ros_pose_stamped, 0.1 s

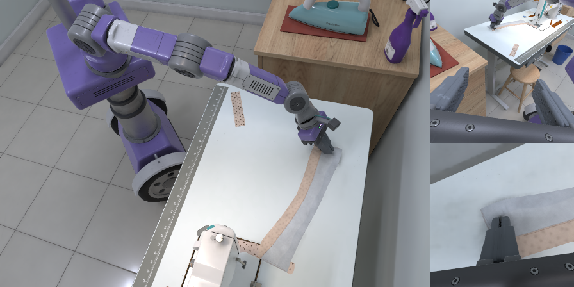R 503 -710 19, 30 -48 -83, -85 -53 0, 2. L 478 86 286, -7 -93 -36, -99 11 -7, 94. Camera 73 -1050 935, 13 50 -86, 89 -44 -12
right_pose: {position: {x: 0.5026, y: -0.7096, z: 0.0192}, orientation: {x: 0.837, y: -0.462, z: 0.257, w: 0.144}}
right_gripper: {position: 0.0015}
left_pose: {position: {x: 0.4778, y: 0.0862, z: 0.2857}, orientation: {x: 0.536, y: -0.628, z: 0.398, w: 0.400}}
left_gripper: {position: 0.0940}

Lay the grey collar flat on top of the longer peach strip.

right_pose: {position: {x: 0.5027, y: -0.7092, z: 0.0162}, orientation: {x: 0.837, y: -0.462, z: 0.255, w: 0.142}}
right_gripper: {position: 0.0000}
left_pose: {position: {x: 0.4782, y: 0.0857, z: 0.2854}, orientation: {x: 0.537, y: -0.628, z: 0.398, w: 0.400}}
